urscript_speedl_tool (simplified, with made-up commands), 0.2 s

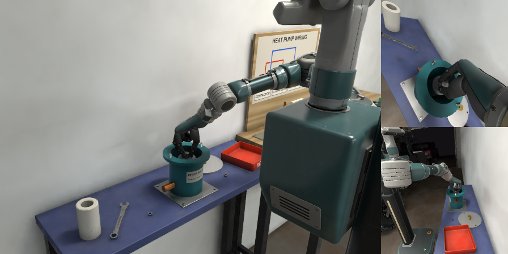R -2 486 975, 1 100 -1, -95 1 31, 9, tips 15 33 124, 24 53 126, 6 60 125, -10 40 66, -22 39 59. Camera 1407, 1 38 93, 100 -2 0

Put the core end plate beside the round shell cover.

speedl(in_tool([0.000, 0.000, 0.000, 0.00, 0.00, 0.00]), a=5)
rq_move(255)
set_thumb([0.000, 0.009, 0.000])
set_index([0.001, -0.012, -0.003])
set_middle([0.000, -0.009, -0.001])
set_ring([0.001, -0.001, -0.011])
set_little([0.004, 0.005, -0.009])
